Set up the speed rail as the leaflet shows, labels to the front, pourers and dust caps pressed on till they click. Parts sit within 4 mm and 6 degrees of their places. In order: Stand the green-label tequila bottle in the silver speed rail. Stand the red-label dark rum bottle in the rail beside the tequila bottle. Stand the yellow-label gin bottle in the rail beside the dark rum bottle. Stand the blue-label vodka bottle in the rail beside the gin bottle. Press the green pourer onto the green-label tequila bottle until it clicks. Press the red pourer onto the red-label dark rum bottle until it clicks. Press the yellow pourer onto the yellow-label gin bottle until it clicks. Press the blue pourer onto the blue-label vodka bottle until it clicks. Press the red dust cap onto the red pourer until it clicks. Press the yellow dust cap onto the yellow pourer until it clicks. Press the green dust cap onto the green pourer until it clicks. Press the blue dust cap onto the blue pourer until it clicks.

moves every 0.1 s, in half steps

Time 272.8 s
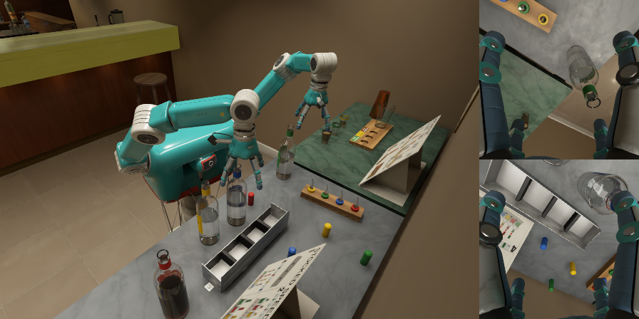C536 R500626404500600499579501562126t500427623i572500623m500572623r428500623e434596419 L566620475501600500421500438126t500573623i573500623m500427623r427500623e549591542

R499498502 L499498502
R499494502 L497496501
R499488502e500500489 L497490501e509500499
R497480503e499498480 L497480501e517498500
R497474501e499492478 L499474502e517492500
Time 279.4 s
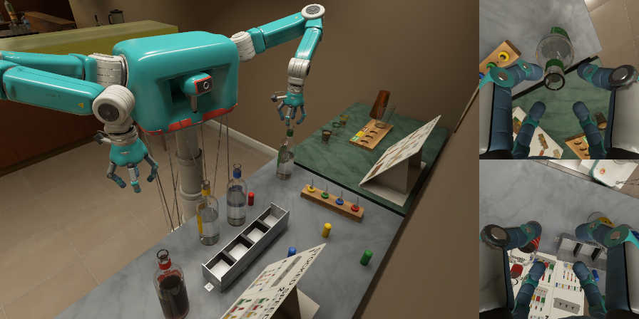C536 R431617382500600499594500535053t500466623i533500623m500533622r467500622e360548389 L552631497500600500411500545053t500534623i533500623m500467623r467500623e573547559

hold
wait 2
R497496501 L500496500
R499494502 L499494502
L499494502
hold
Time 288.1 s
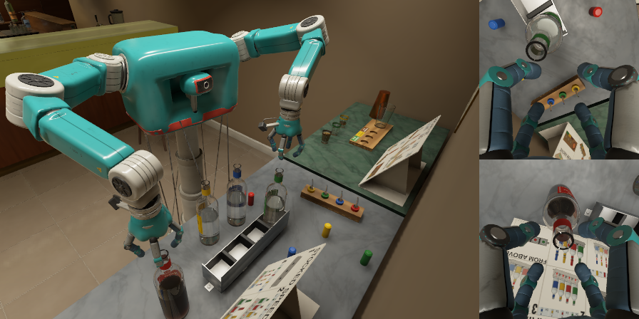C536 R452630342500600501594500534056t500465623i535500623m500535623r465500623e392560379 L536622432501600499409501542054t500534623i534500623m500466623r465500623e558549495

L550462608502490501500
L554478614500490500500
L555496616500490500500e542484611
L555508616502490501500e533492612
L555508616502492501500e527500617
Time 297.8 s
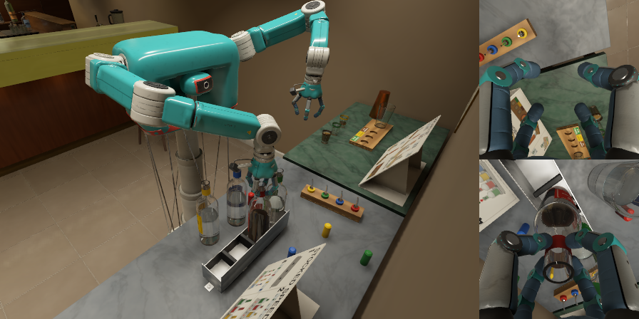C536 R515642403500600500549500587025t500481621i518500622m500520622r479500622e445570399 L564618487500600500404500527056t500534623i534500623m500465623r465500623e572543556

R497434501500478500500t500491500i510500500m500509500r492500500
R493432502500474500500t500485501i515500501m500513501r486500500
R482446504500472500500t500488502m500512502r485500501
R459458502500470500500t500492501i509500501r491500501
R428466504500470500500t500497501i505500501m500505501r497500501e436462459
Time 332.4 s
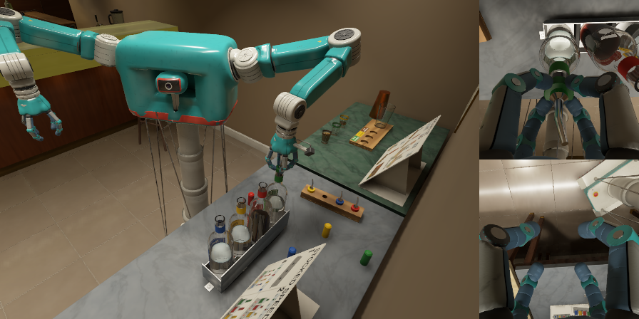C536 R338617443500600500600500497056t500465623i534500623m500535623r465500623e298547502 L531634420499600500502500400023t500517621i518500621m500481622r481500621e579553468

L500490500t500491496i487500494m500513494r513500494
L499486502t500501500i501500500m500499500r499500500
L499474502500504500500t500502500i502500500m500498500r498500500
L500456500500512500500t500503499i502500499m500498499r498500499
L499436502500522500500t500504500i505500500m500496500r496500500
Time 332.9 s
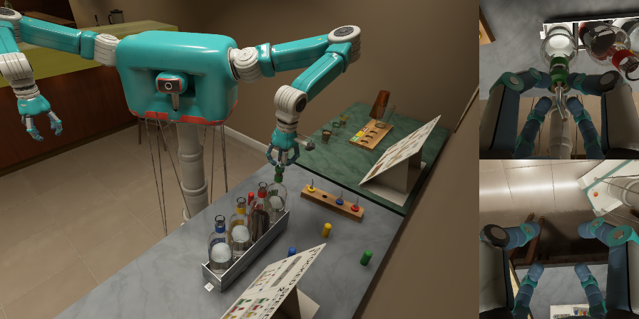C536 R338617443500600500600500497056t500465623i534500623m500535623r465500623e298547502 L531627420500600500496500400028t500520621i520500621m500479622r479500622e579552470

L500422500500530500500t500514501i514500501m500486501r487500501
L504426501500534500500t500513501i514500501r487500501
L511444504500536500500t500511501i511500501m500489501r489500501
L528466510500536500500i506500501
L551486517500534500500m500497500
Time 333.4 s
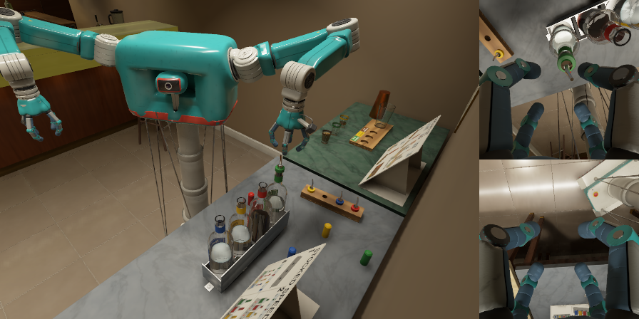C536 R337617443500600500600500497056t500465623i534500623m500535623r465500623e298547502 L536612421500600500464500407056t500535623i534500623m500465623r466500623e579547477

L578510525499534502500r498500500e504486565
L602530529499536502500t500501500i501500500
L611548528499536502500
L613562529500536500500i501500500
L609570523498538499500
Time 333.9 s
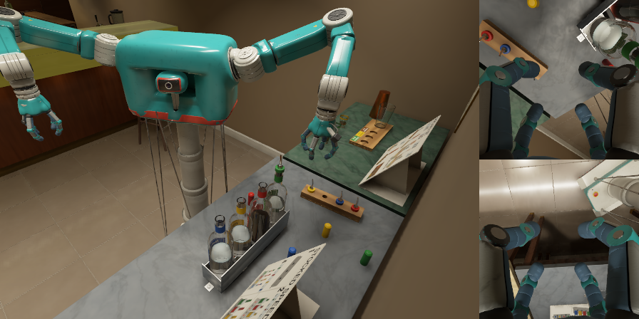C536 R338617443500600500600500497056t500465623i534500623m500535623r465500623e298547502 L563624428499600500436499423058t500536623i535500623m500464623r464500623e578543493

L606576518499538497500
L605580517499536497500
L601584516500536500500
L596588512500536500500
L593592509499538497500
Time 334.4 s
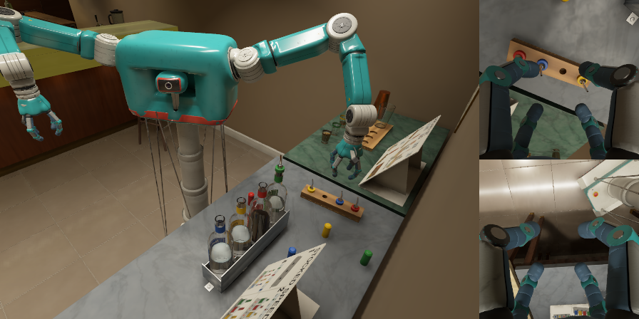C536 R338617443500600500600500497056t500465623i534500623m500535623r465500623e298547502 L591648431499600500414500449058t500536623i535500623m500464623r464500623e580546487

L590594510499538497500
L586596508500536500500
L578590507500534500500
L568578506499532497500
L549558507499524497500
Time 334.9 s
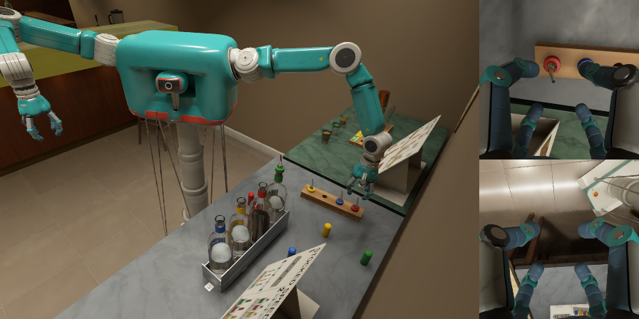C536 R338617443500600500600500497056t500465623i534500623m500535623r465500623e298547502 L611673433500600500403500477058t500536623i535500623m500464623r464500623e581562469

L530536507498514499500
L514516503498508499500
hold
L500498500
hold
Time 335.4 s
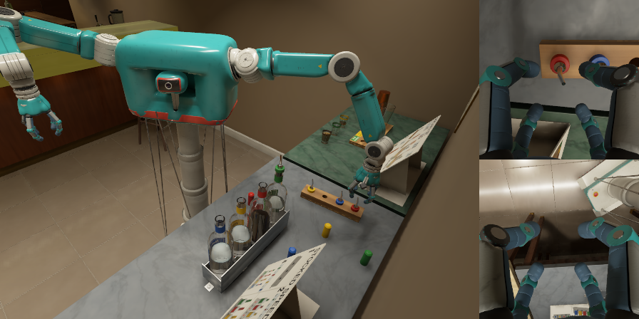C536 R338617443500600500600500497056t500465623i534500623m500535623r465500623e298547502 L614676434500600500402500482058t500536623i535500623m500464623r464500623e581567466

L499500502t500497500i496500500m500504500r504500500
L499512502t500496500i495500500m500505500r505500500
L499528502t500496500i495500500m500505500
L499544502t500496500i496500500m500504500r504500500e492536476
L500554500t500493498i489500497m500511497r511500497e493548474
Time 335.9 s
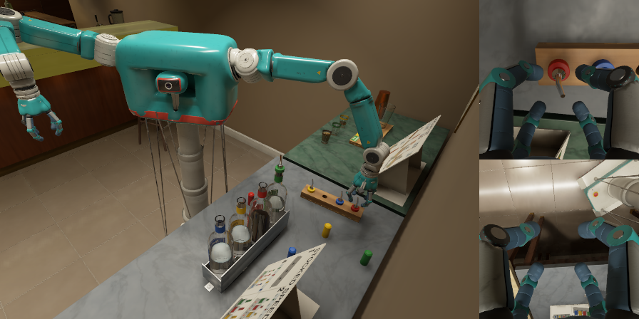C536 R338617443500600500600500497056t500465623i534500623m500535623r465500623e298547502 L614684434500600500402500482047t500531623i530500623m500470623r469500623e580572463

L501552498t500498500i499500500m500502500r502500500
L501544503t500493498i489500497m500511497r510500497
L499530502t500502501i504500501m500496501r497500501
L499518502t500502501r497500501
L500508500
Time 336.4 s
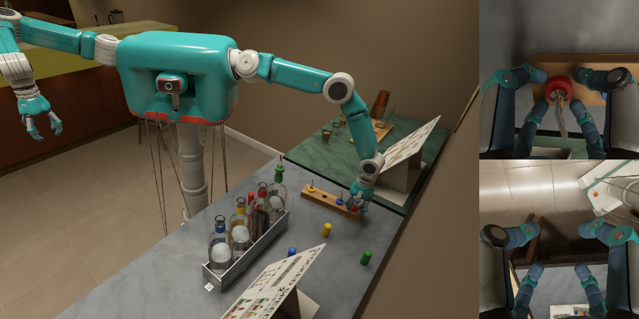C536 R338617443500600500600500497056t500465623i534500623m500535623r465500623e298548502 L614694434500600500402500482042t500528623i527500622m500473623r473500622e579582461

Lm500497501
hold
hold
L501500503502500501500t500492500i492500500m500508500r508500500
L501502503t500489500i489500500m500512500r511500500
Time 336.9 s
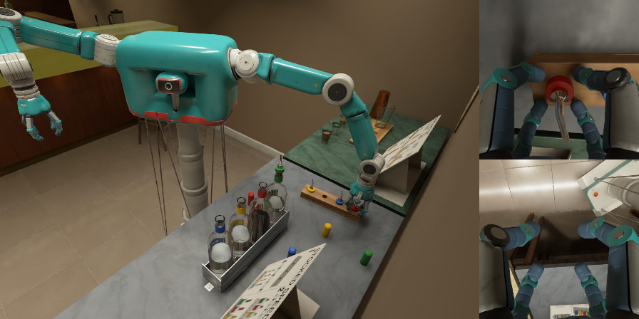C536 R338617443500600500600500497056t500465623i534500623m500535623r465500623e298548502 L614694434500600500402500482039t500526623i526500623m500474623r474500623e578583460

Lt500488500i489500500m500512500r511500500
Lt500496499i494500498m500507498r506500498
Lt500487493i481500490m500521489r520500489
L500496500t500477485i469500478m500533476r532500477
L500484500t500475484i467500477m500534475r534500476
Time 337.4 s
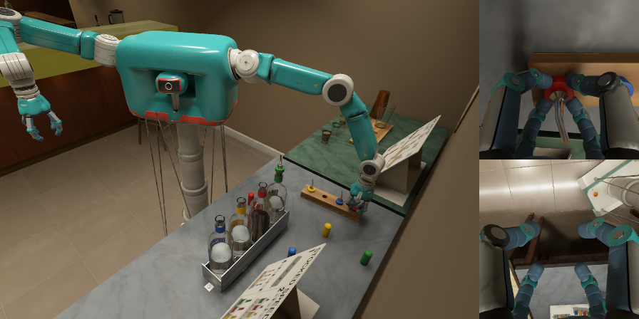C536 R338617443500600500600500497056t500465623i534500623m500535623r465500623e298548502 L614694434499600501402500482024t500518622i518500621m500481622r481500622e578584460

L500468500t500478486i469500479m500533477r532500478
L500444500501498498500t500479487i471500481m500531479r530500480
L496422499500494500500
L486400497500486500500
L472384490500476500500
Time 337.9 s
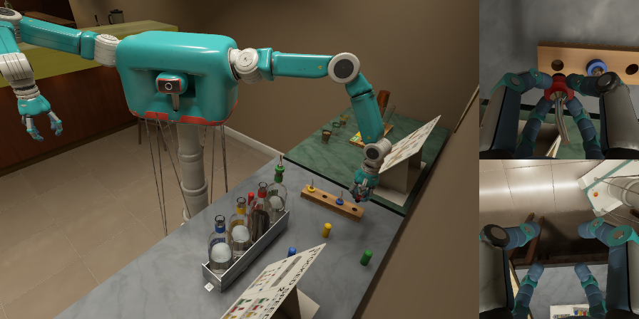C536 R338617443500600500600500497056t500465623i534500623m500535623r465500623e298548502 L612674433500600501403501475024t500518622i518500621m500481622r481500622e580567465

L452384480499466502500
L434392471499458502500t500476485i467500477m500535475r534500476
L420406462502456501500t500473481i464500472m500538470r537500471
L410416454502456501500t500471479i462500468m500540465r540500467
L403426450500456500500
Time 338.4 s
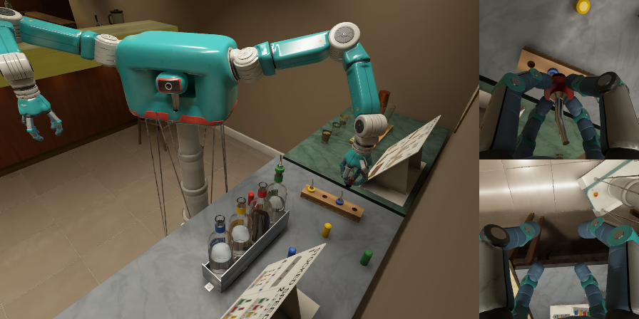C536 R338617443500600500600500497056t500465623i534500623m500535623r465500623e298548502 L592648423500600500419500441023t500518622i518500621m500481622r482500621e581552480

L400432448500456500500t500476484i467500476m500535473r535500475
L395438449502456501500t500479487i471500481m500531479r530500480
L393442450502458501500
L388446450500458500500
L386448452500456500500
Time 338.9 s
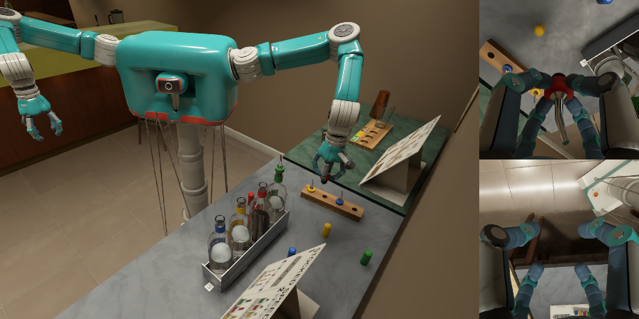C536 R338617443500600500600500497056t500465623i534500623m500535623r465500623e298548502 L563632410500600500448500414023t500518622i518500621m500481622r481500622e580551476

L384452457500456500500
L382458463500456500500
L377464470500456500500e475500429
L376472478500456500500
L385484490500460500500
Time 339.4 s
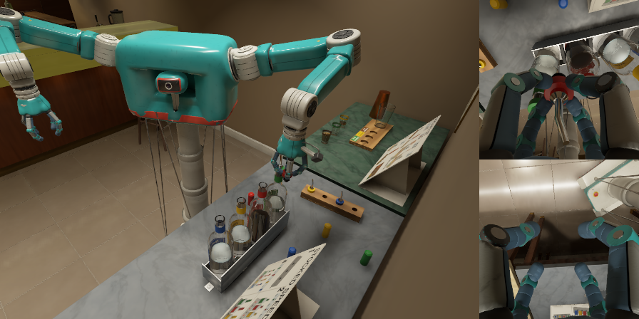C536 R338617443500600500600500497056t500465623i534500623m500535623r465500623e298547502 L530623401500600500486500401023t500518622i518500621m500481622r481500622e574552458

L397498501500464500500
L424502508500472500500
L453504511500482500500
L478502507
hold
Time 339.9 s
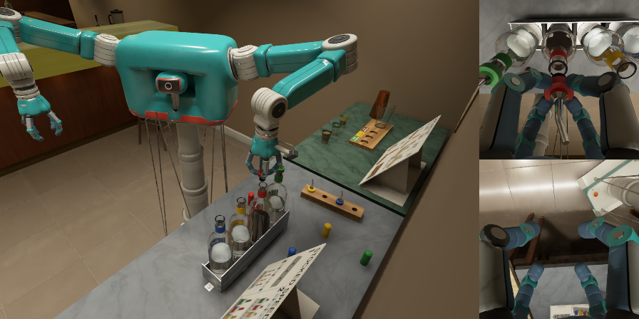C536 R338617443500600500600500497056t500465623i534500623m500535623r465500623e298547502 L515624402500600500504500400023t500518622i518500621m500481622r481500622e569553448

hold
hold
L504502500
L507508498
L506516500
L502524501
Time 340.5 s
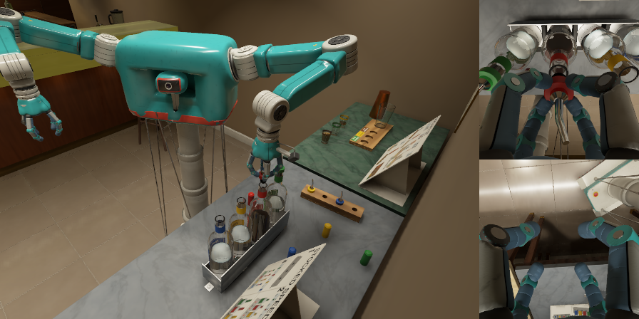C536 R338617443500600500600500497056t500465623i534500623m500535623r465500623e298547502 L516626402500600500504500400023t500518622i518500621m500481622r481500622e569554448

L499528502
L499528502
L501524503
L501520503
L501520503
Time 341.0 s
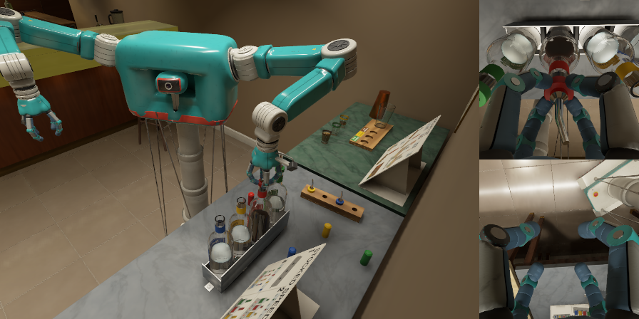C536 R338617443500600500600500497056t500465623i534500623m500535623r465500623e298547502 L516633402500600500503500400023t500518622i518500621m500481622r482500622e568556446

L501524503
L501532503t500476484i468500477m499535474r534500476
L501536503t500474482i464500472m500538470r537500471
L501536503t500471479i461500468m500540466r539500467
L503530503
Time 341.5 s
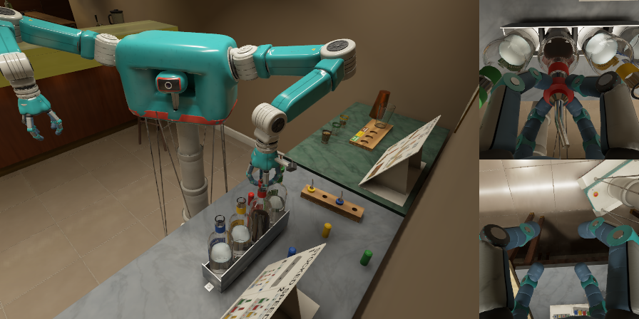C536 R337617444500600500600500497056t500465623i534500623m500535623r465500623e298547502 L515634402499600498504498400023t500518621i518500621m500481621r482500621e568557446

L503512503
L502494501
L501492503
L501492503
Lt500474482i463500471m500538469r537500470
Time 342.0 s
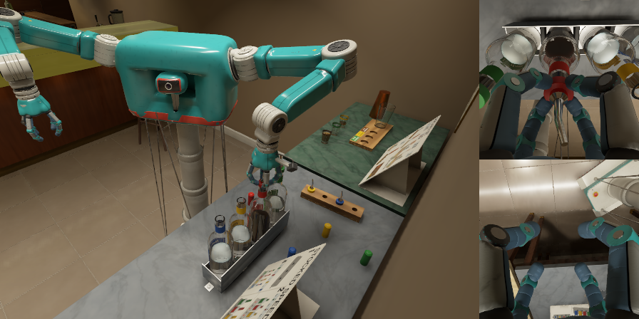C536 R338617443500600500600500497056t500465623i534500623m500535623r465500623e298547502 L516634402500600500503500400023t500518621i518500621m500481622r482500621e569557446

Lt500473481i463500470m500539468r538500469
Lt500477486i468500478m500533476r532500477
L499490502t500492496i487500494m500513494r513500494
L499486502t500501500i501500500m500499500r499500500
L499474502t500502500i502500500m500498500r498500500
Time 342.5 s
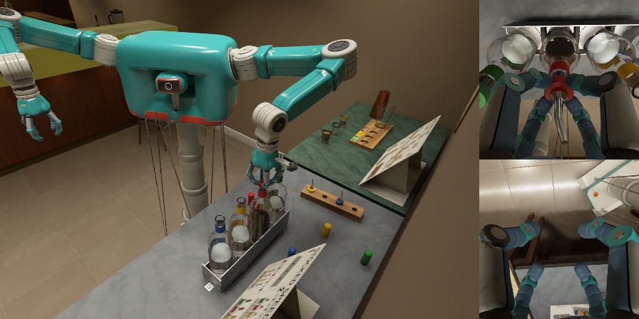C536 R338617443500600500600500497056t500465623i534500623m500535623r465500623e298547502 L516633402500600500503500400026t500519622i519500622m500480623r481500622e569556446

L498456499t500503500i503500500m500497500r498500500
L499434502t500504500i504500500m500496500r496500500
L501420503t500513501i513500501m500486501r487500501
L503426503t500513501i513500501r487500501
L509442510i511500501r489500501
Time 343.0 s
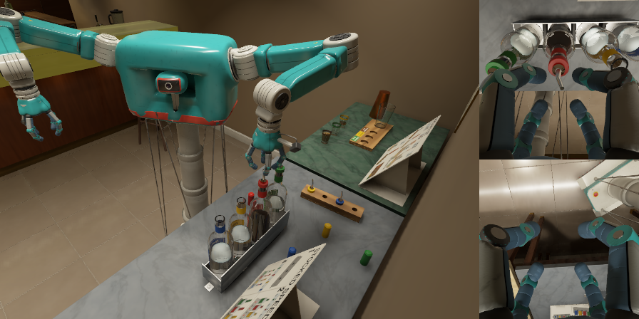C536 R338617443500600500600500497056t500465623i534500623m500535623r465500623e298547502 L516616402500600500503500400047t500530622i529500622m500470623r471500623e570552450

L529454530502502501500t500505501m500495500
L551462553m500497500
L574480576i502500500r498500500
L590500591t500501500
L593524594
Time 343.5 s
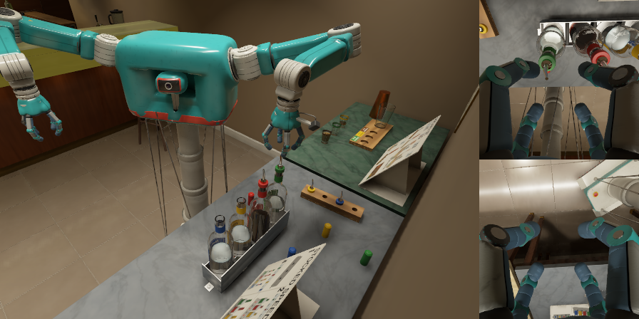C536 R338617443500600500600500497056t500465623i534500623m500535623r465500623e298547502 L532610417500600500503500400057t500535623i535500623m500465623r465500623e578548472

L588542590e518500630
L584562584500502500500e508506618
L579576576
L573590569500500500500
L566600565
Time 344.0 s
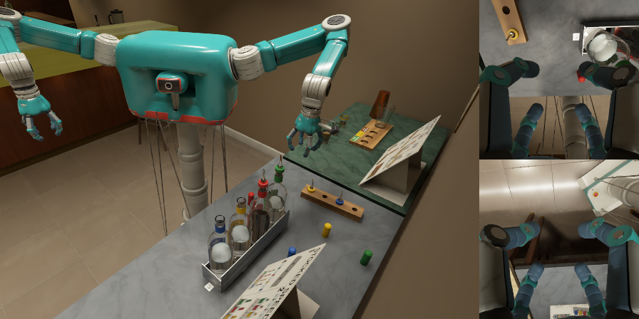C536 R338617443500600500600500497056t500465623i534500623m500535623r465500623e298547502 L554628439500600500502500400058t500536623i536500623m500464623r465500623e580548501

L558608557
L553612552e503504486
L550614548
L547614545499502497500e510508433
L544606544e508512409
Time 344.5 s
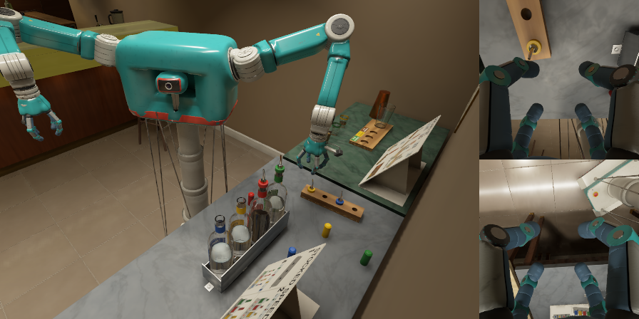C536 R338617443500600500600500497056t500465623i534500623m500535623r465500623e298547502 L568660453500600500501500400058t500536623i536500623m500464623r465500623e580548494

L539592540e505522410
L529566532
L519540524
L510518512
hold
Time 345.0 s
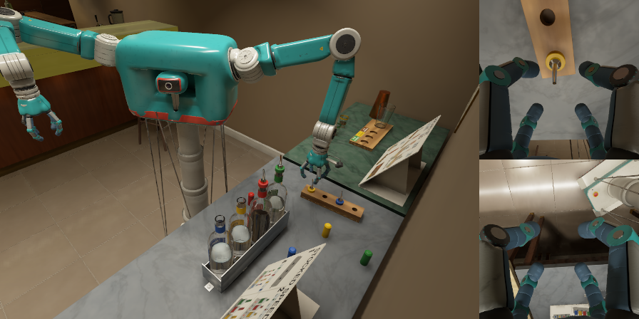C536 R338617443500600500600500497056t500465623i534500623m500535623r465500623e298547502 L575676460500600500501500400058t500536623i536500623m500464623r465500623e581553480

hold
hold
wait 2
L500496500
hold
hold
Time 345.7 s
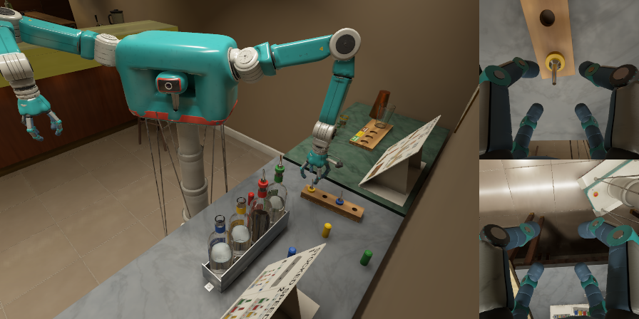C536 R338617443500600500600500497056t500465623i534500623m500535623r465500623e298547502 L575676460500600500501500400058t500536623i536500623m500464623r465500623e581553480

hold
L506512502t500495500i496500500m500505500r505500500
L511530504
L509546503t500495500i496500500m500505500
L506554502t500497500i496500500m500504500r503500500e502550460
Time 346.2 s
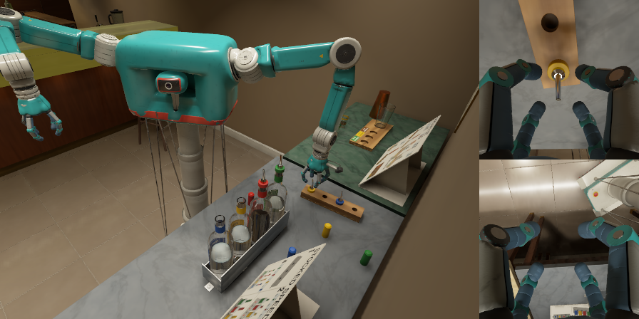C536 R338617443500600500600500497056t500465623i534500623m500535623r465500623e298547502 L576684460500600500501500400048t500531623i532500623m500469623r469500623e581558474

L501552503t500494498i491500498m500509497r509500498
L500544504t500499500i498500500m500501500r501500500
L500530500t500494498i493500498m500508498r507500498
L500518500t500502501i502500501m500497501r497500501
hold
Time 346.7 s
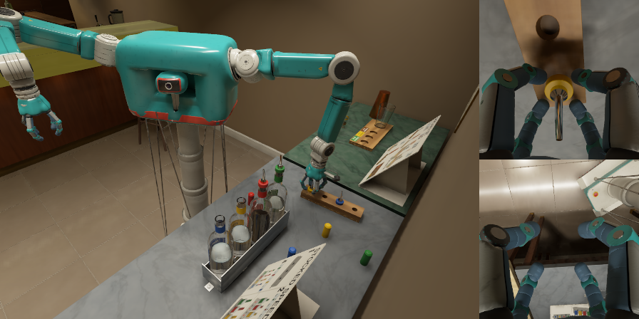C536 R338617443500600500600500497056t500465623i534500623m500535623r465500623e298547502 L576694460500600500501500400039t500527622i526500622m500474622r474500622e582568469

L500500500
hold
hold
L501500503t500492500i492500500m500508500r508500500
L501504503501502498500t500488500i489500500m500511500r512500500
Lt500488500i489500500m500511500r512500500
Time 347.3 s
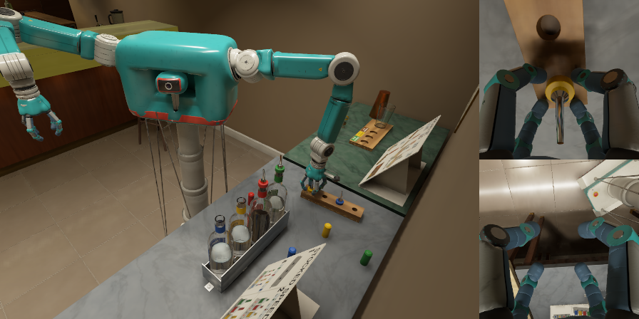C536 R338617443500600500600500497056t500465623i534500623m500535623r465500623e298547502 L577694461500600500501500400034t500523623i524500623m500476623r476500623e582569469

L500498500500500500500t500495498i493500498m500507498r507500498
Lt500486492i479500488m500522488r521500488
L500496500t500475483i466500475m500535474r535500474
L500484500t500479487i471500481m500531480r531500480
L499470502m500531480r531500480
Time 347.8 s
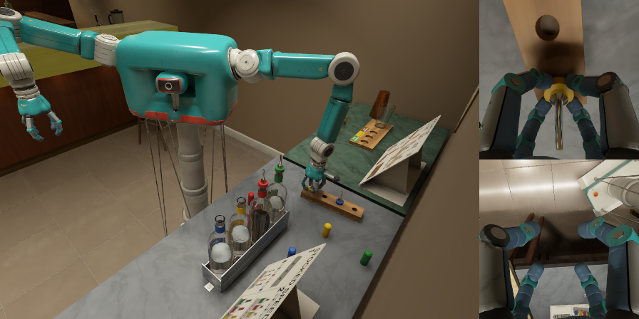C536 R338617443500600500600500497056t500465623i534500623m500535623r465500623e298547502 L577693460500600500501500400024t500518622i518500621m500480622r481500622e582568469

L499462502t500480488i471500481m500531479r531500479
L500460496500498500500
L496462482500490500500
L490460464500482500500
L482448438500472500500
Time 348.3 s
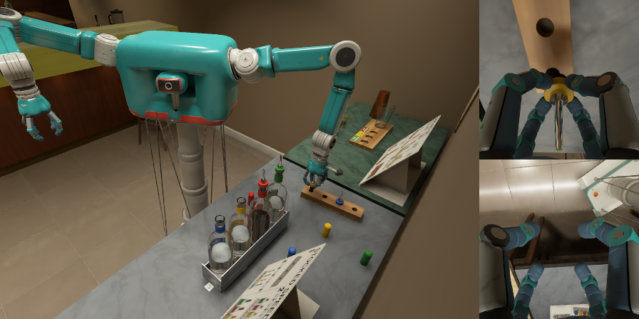C536 R338617443500600500600500497056t500465623i534500623m500535623r465500623e298547502 L576683456500600500508500400024t500518622i518500621m500480622r481500622e582559473

L473434416500466500500
L466424402500462500500
L461420398500460500500
L457420397500460500500
L457420397500462500500
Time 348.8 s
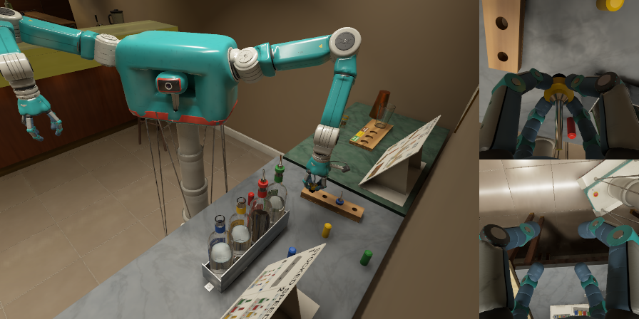C536 R338617443500600500600500497056t500465623i534500623m500535623r465500623e298547502 L566663431500600500541500409024t500518622i518500621m500480622r481500622e580554475

L453422397500462500500
L447422400500462500500
L442422404500462500500
L436422406501462498500e480504439
L429424410501460498500m499532478r532500478e471496429
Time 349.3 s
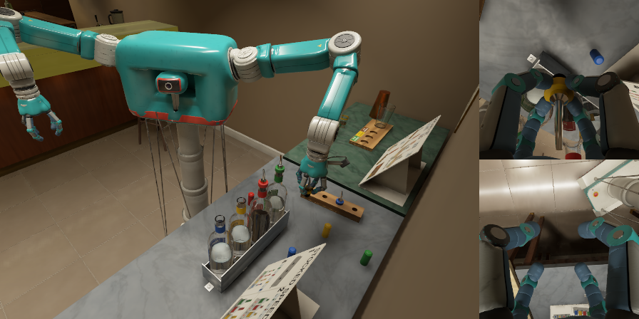C536 R338617443500600500600500497056t500465623i534500623m500535623r465500623e298547502 L551642404500600501571501430024t500518622i518500621m500480622r481500622e577555463

L421426413498460499500e465498427
L411432425500462500500
L400438436500462500500
L386448450499462497500
L378462468499460497500
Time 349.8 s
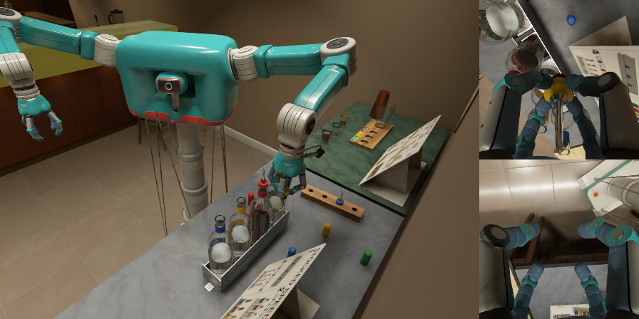C536 R338617443500600500600500497056t500465623i534500623m500535623r465500623e298548502 L525625385500600501591500460024t500518622i518500621m500480622r481500622e565555443

L380480490500462500500
L392496505499466502500
L420506513500476500500i472499482m499532478r532499478e463496467
L450506514500484500500i472499482m499532478r532499478
L478504509i472499482m499532478r532499478
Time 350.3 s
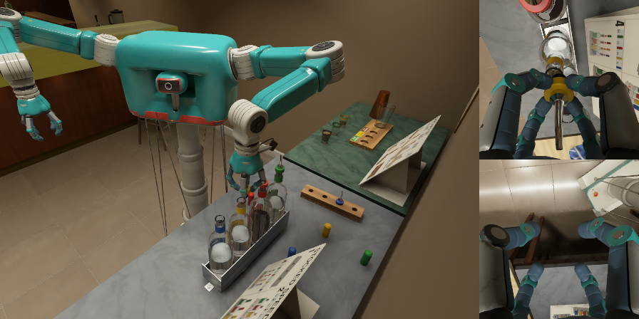C536 R338617443500600500600500497056t500465623i534500623m500535623r465500623e298547502 L500624385500600501599500485024t500518622i518500621m500480622r481500622e554554431

L494500504i472499482m499532478r532499478
Li472499482m498532478r532499478
Li472499482m498532478r532499478
Li472499482m498532478r532499478
Li472499482m498532478r532499478
L501500503497500501500i472499482m498532478r532499478
L501504503495500507500i472499482m498532478r532499478
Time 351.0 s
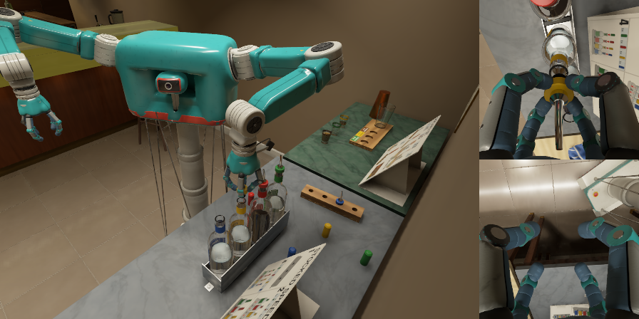C536 R338617443500600500600500497056t500465623i534500623m500535623r465500623e298547502 L499624385499600500599501486024t500518622i518500621m500480622r481500622e554554431

L499510502495500509500i472499482m498532478r532499478
L499518502i472499482m498532478r532499478
L499524502i472499482m498532478r532499478
L499528502i472499482m498532478r532499478
L501526503i472499482m498532478r532499478
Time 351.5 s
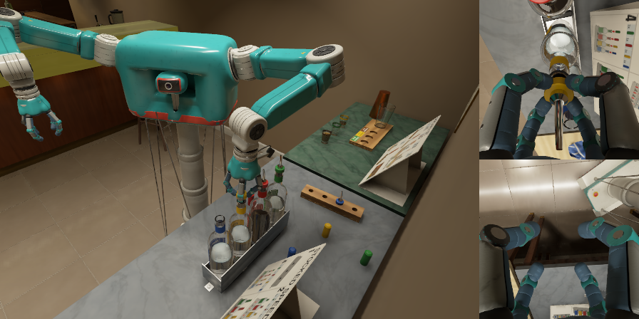C536 R338617443500600500600500497056t500465623i534500623m500535623r465500623e298547502 L499630385496600498599504486024t500518622i518500621m500480622r481500622e555557431

L501522503i472499482m498532478r532499478
L501518503i472499482m498532478r532499478
L502522501i472499482m498532478r532499478
L501528503t500479487i470499480m498534475r533499475
L501534503t500475484i465500474m500536473r536500473
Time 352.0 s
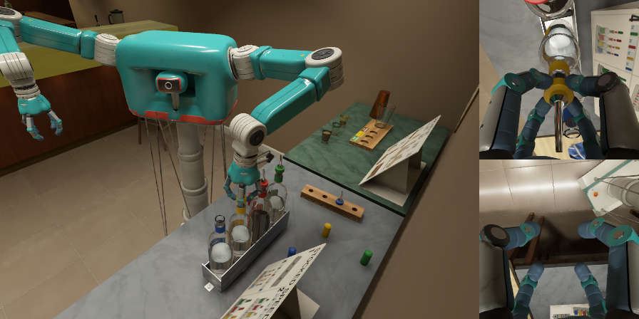C536 R337617444500600500600500497056t500465623i534500623m500535623r465500623e298547502 L499634385495600497599504486024t500518621i518500621m500481622r481500622e555559431

L502536501t500473480i463500469m500539468r539500468
L504536501t500472479i462500467m500540466r540500466
L504522501i462500469m500540467
L504502501t500472480
L502492501
